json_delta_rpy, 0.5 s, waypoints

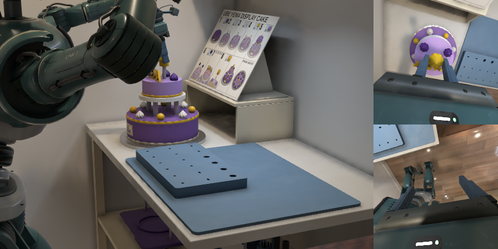R 231 -260 375, 0 0 -100, 0 -100 0, 110. L 530 450 274, 25 1 -97, 1 -100 -1, 33. Base. Camera -88 -1372 557, 35 90 -26, 93 -36 -1

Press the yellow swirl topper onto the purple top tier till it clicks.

{"right": {"position": {"x": -0.8, "y": 0.4, "z": 0.1}}, "left": {"position": {"x": 0.0, "y": 0.0, "z": 4.0}, "rotation": {"roll": 0.0, "pitch": -0.4, "yaw": 0.0}, "grip": 0.00}, "base": {"forward": -0.2, "left": 0.0, "turn_left": 0.0}}
